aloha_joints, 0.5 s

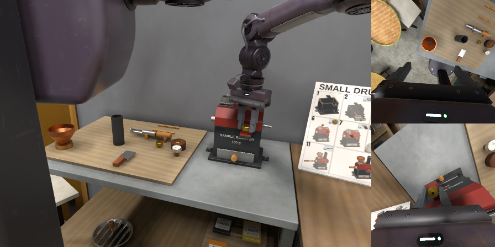R joints 89 77 -105 105 -74 -4 155, 405 -399 150, 0 0 -100, 62 79 0, 28. L joints 137 40 -130 109 -73 31 152, 462 211 352, 0 0 -100, 0 -100 0, 110. Torso joints 841. Base. Camera -337 -254 439, 93 5 -36, 6 -100 2
[2.398, 0.693, -2.266, 1.908, -1.268, 0.535, 2.650, 1.00, 1.553, 1.352, -1.840, 1.828, -1.294, -0.075, 2.703, 0.26, 0.841, 0.000, 0.000, 0.000]

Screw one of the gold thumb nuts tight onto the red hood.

[2.402, 0.693, -2.265, 1.910, -1.271, 0.538, 2.649, 1.00, 1.598, 1.347, -1.893, 1.833, -1.287, -0.069, 2.019, 0.30, 0.839, 0.000, 0.000, 0.000]
